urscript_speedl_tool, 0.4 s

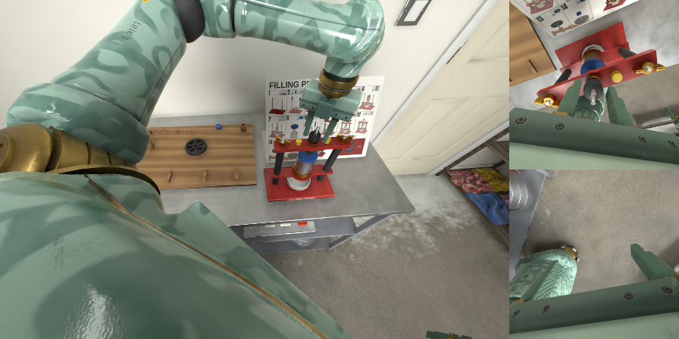R 526 637 -142, 0 100 0, 77 0 -64, 110. L 161 308 332, 0 100 -1, 87 0 -49, 39. Base. Head 40 55. Camera 1359, 0 82 58, 100 0 0

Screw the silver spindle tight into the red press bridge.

speedl(in_tool([0.000, 0.000, 0.000, 0.00, 0.00, 0.00]), a=5) # right
rq_move(0) # right
speedl(in_tool([-0.001, -0.001, 0.001, -0.01, 0.01, -1.05]), a=5) # left
rq_move(219) # left
set_base([0.000, 0.000, 0.000])
set_head([0.00, 0.00])
